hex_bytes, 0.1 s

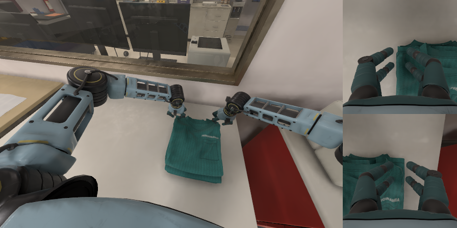R 283 535 398, 6 95 30, 98 0 -19, 25, tips 19 -21 131, 19 21 131, -19 21 131, -19 -21 131. L 33 536 448, 6 95 31, 98 0 -20, 26, tips 19 21 131, 19 -21 131, -19 -20 131, -19 21 131. Base. Head 15 50. Camera 660, 0 77 64, 100 0 0

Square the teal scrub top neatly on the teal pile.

7EB801843800800800C598008008008008008008008008008008008007EE800840800800800C48800800800800800800800800800800800800800800800800800
